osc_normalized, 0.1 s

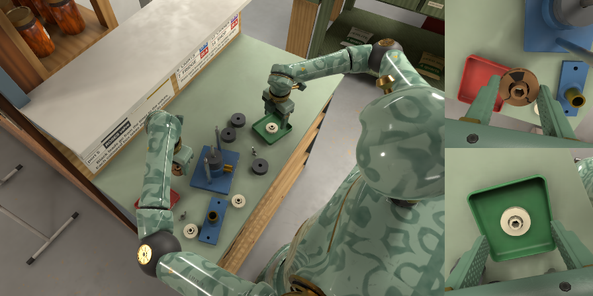R 443 -301 74, 0 0 -100, -97 23 0, 74. L 532 92 160, 0 0 -100, -97 -23 0, 45. Base. Camera 126 295 942, 38 -37 -85, -76 -65 -5

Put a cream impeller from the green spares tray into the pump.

[0.000, 0.000, 0.000, 0.000, 0.000, 0.000, -0.35, 0.030, 0.109, -0.091, -0.008, 0.004, -0.047, 0.36, 0.000, 0.000, 0.000]
